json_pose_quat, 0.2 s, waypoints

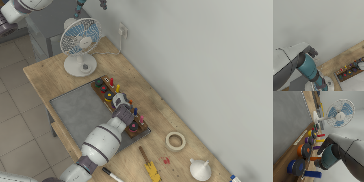R 892 -173 102, 70 5 -71, 3 99 10, 10, tips 21 36 153, 24 80 155, 9 54 89. L 817 92 581, 0 0 -100, -100 0 0, 119, tips 21 14 152, 30 -130 154, 6 -130 154. Base. Camera 283 -814 1371, 44 43 -79, 79 -60 12
{"right": {"position": [0.892, -0.173, 0.102], "rotation": [0.375, 0.033, 0.925, 0.042], "gripper": 0.010, "thumb": [0.021, 0.036, 0.153], "index": [0.024, 0.080, 0.155], "middle": [0.009, 0.054, 0.089]}, "left": {"position": [0.817, 0.092, 0.581], "rotation": [0.003, 0.707, -0.708, -0.001], "gripper": 0.119, "thumb": [0.021, 0.014, 0.152], "index": [0.030, -0.130, 0.154], "middle": [0.006, -0.130, 0.154]}, "base": [0.000, 0.000, 0.000]}

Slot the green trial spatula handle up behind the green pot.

{"right": {"position": [0.871, -0.177, 0.123], "rotation": [0.361, 0.055, 0.930, 0.048], "gripper": 0.009, "index": [0.023, 0.079, 0.155], "middle": [0.009, 0.054, 0.092]}}
